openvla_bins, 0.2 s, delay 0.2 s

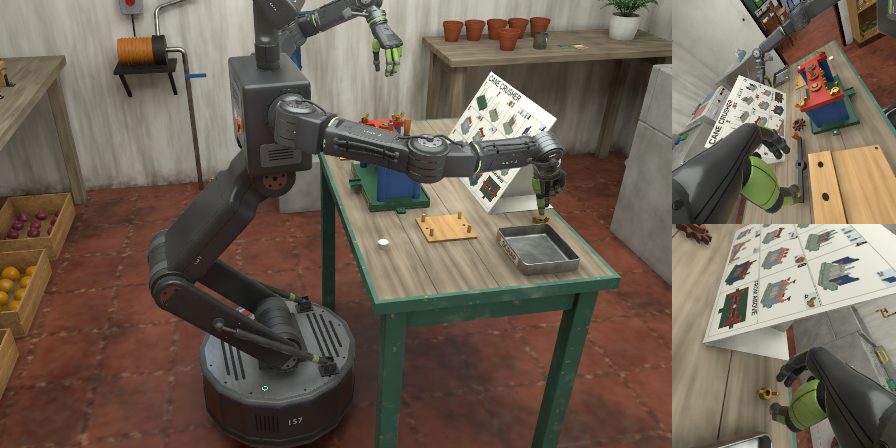R 535 -47 1581, 15 89 43, 36 -45 82, 30, tips 15 24 124, 24 69 125, 6 69 125, -10 40 66, -22 39 60. L 151 -490 1939, 0 86 50, -54 -42 73, 45, tips 15 -17 124, 24 -77 125, 6 -77 125, -10 -40 66, -21 -39 59. Base. Camera 1615, 0 -86 -50

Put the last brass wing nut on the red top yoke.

128 127 128 128 128 128 79 128 128 128 128 128 128 128 128 128 128 128 128 128 128 128 128 128 128 128 128 128 121 128 128 128 128 128 128 128 128 128 128 128 128 128 128 128 128 128 128
